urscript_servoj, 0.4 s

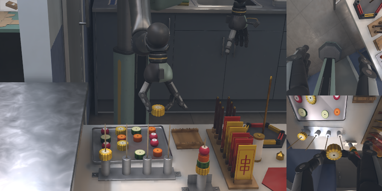R joints 31 30 37 74 8 -104 -99, 507 -713 243, 15 -16 -98, 70 71 0, 38, tips 0 -30 145, 23 84 143, 0 26 146, -23 85 143. L joints 113 -1 -115 93 -63 21 -85, 481 -62 280, 0 0 -100, 0 -100 0, 126, tips 0 76 145, 23 -74 147, 0 -74 147, -23 -74 147. Torso joints 839. Base. Camera 1195 -1807 855, -52 75 -41, 82 57 2
servoj([0.5491, 0.5319, 0.6444, 1.2935, 0.1412, -1.8178, -1.7286]) # right
rq_move(178) # right
set_thumb([0.000, -0.030, 0.145]) # right
set_index([0.023, 0.084, 0.143]) # right
set_middle([0.000, 0.026, 0.146]) # right
set_ring([-0.023, 0.085, 0.143]) # right
servoj([1.9675, -0.0257, -2.0136, 1.6301, -1.0945, 0.3687, -1.4852]) # left
rq_move(0) # left
set_thumb([0.000, 0.076, 0.145]) # left
set_index([0.023, -0.074, 0.147]) # left
set_middle([0.000, -0.074, 0.147]) # left
set_ring([-0.023, -0.074, 0.147]) # left
set_torso([0.839])
set_base([0.000, 0.000, 0.0000])

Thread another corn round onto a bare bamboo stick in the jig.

servoj([0.6737, 0.5723, 0.5058, 1.1447, 0.1821, -1.7711, -1.5854]) # right
rq_move(208) # right
set_thumb([0.000, -0.021, 0.143]) # right
set_index([0.023, 0.089, 0.139]) # right
set_middle([0.000, 0.014, 0.143]) # right
set_ring([-0.023, 0.089, 0.139]) # right
servoj([1.9683, -0.0248, -2.0125, 1.6330, -1.0948, 0.3677, -1.4832]) # left
set_base([0.000, 0.000, -0.0002])
